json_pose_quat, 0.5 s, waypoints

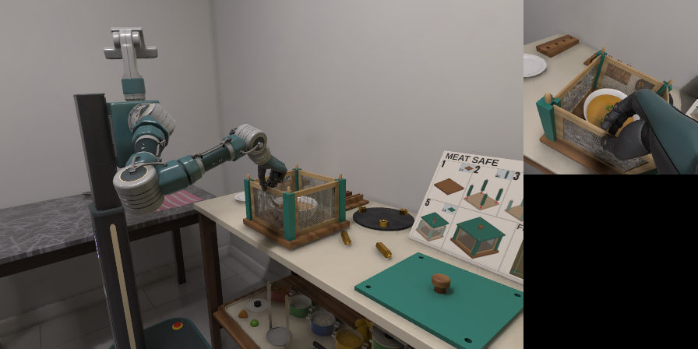R 339 -374 178, 3 32 -95, 100 7 5, 6, tips 13 34 125, 23 56 125, 6 54 125, -10 43 56, -22 42 51. Base. Camera -255 -1238 476, 54 81 -24, 82 -56 -5
{"arm": {"position": [0.339, -0.374, 0.178], "rotation": [0.102, -0.668, -0.725, -0.129], "gripper": 0.006, "thumb": [0.013, 0.034, 0.125], "index": [0.023, 0.056, 0.125], "middle": [0.006, 0.054, 0.125], "ring": [-0.010, 0.043, 0.056], "little": [-0.022, 0.042, 0.051]}, "base": [0.000, 0.000, 0.000]}

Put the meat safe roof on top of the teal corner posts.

{"arm": {"position": [0.339, -0.374, 0.247], "gripper": 0.023, "thumb": [0.014, 0.026, 0.124], "index": [0.023, 0.065, 0.125], "middle": [0.006, 0.066, 0.125], "ring": [-0.010, 0.041, 0.063], "little": [-0.021, 0.040, 0.058]}}
